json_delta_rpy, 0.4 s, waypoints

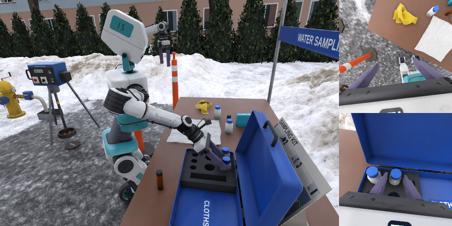R 318 -633 80, 56 -43 -70, -61 -79 0, 54. L 386 212 385, 0 0 -100, 0 -100 0, 128. Base. Camera -165 -1213 667, 34 85 -42, 92 -39 -5

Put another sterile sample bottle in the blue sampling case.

{"right": {"position": {"x": -8.6, "y": 21.9, "z": 54.0}, "rotation": {"roll": 1.1, "pitch": 1.7, "yaw": 1.5}}, "left": {"position": {"x": -0.2, "y": 0.4, "z": 0.0}}}
